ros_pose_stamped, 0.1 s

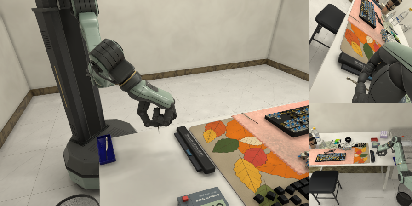R 689 -342 66, 6 -7 -100, 86 52 2, 0, tips 22 45 128, 25 63 130, 8 54 76, -14 51 67. Camera 935 -766 432, -45 74 -49, 86 50 -4
pose: {position: {x: 0.6891, y: -0.3423, z: 0.0663}, orientation: {x: 0.492, y: 0.869, z: -0.015, w: 0.046}}
gripper: {position: 0.0000}
thumb: {thumb_x: 0.0224, thumb_y: 0.0455, thumb_z: 0.1284}
index: {index_x: 0.0251, index_y: 0.0632, index_z: 0.1305}
middle: {middle_x: 0.0084, middle_y: 0.0540, middle_z: 0.0761}
ring: {ring_x: -0.0135, ring_y: 0.0514, ring_z: 0.0672}

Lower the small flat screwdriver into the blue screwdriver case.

pose: {position: {x: 0.6466, y: -0.3722, z: 0.0651}, orientation: {x: 0.457, y: 0.888, z: -0.013, w: 0.042}}
thumb: {thumb_x: 0.0231, thumb_y: 0.0500, thumb_z: 0.1262}
index: {index_x: 0.0258, index_y: 0.0586, index_z: 0.1280}
middle: {middle_x: 0.0084, middle_y: 0.0540, middle_z: 0.0760}
ring: {ring_x: -0.0135, ring_y: 0.0506, ring_z: 0.0677}
